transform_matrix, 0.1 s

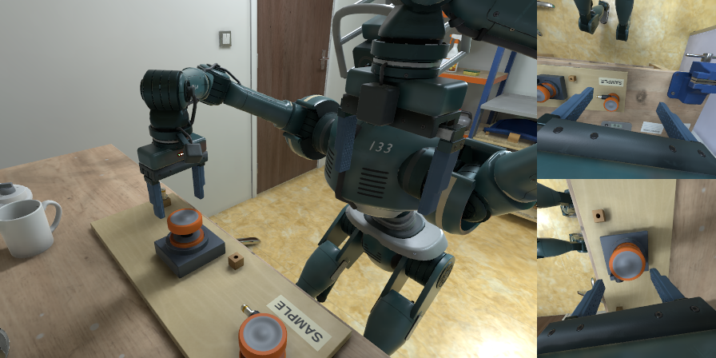R 503 -91 130, 0 -3 -100, 97 25 -1, 79. L 361 229 277, 0 0 -100, 0 100 0, 110. Base. Camera 663 420 449, -52 -72 -47, -82 58 2
right matrix: -0.246 0.969 -0.003 0.503 0.969 0.246 -0.033 -0.091 -0.031 -0.011 -0.999 0.130; gripper: 0.079
left matrix: -1.000 -0.001 0.000 0.361 -0.001 1.000 -0.001 0.229 0.000 -0.001 -1.000 0.277; gripper: 0.110
base: 0.000 0.000 0.000

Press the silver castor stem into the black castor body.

right matrix: -0.326 0.944 0.044 0.497 0.935 0.329 -0.135 -0.137 -0.142 -0.003 -0.990 0.128
